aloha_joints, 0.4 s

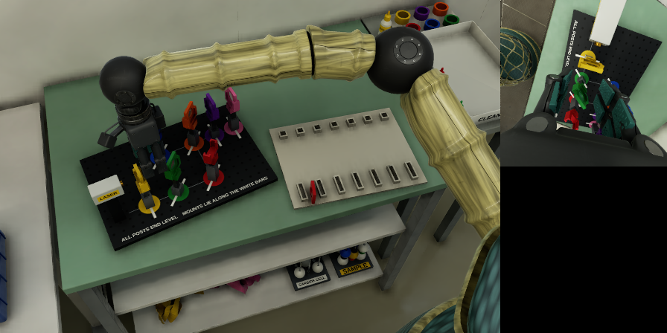R joints 117 1 77 73 118 87 -19, 747 239 992, 1 -2 -100, 100 -4 1, 50. Torso joints 460. Camera 82 354 1849, 51 -27 -81, -49 -87 -1
[2.036, 0.016, 1.338, 1.282, 2.067, 1.517, -0.332, 0.45, 0.460]

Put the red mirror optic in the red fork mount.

[2.086, 0.197, 1.324, 1.542, 2.075, 1.470, -0.173, 0.49, 0.460]
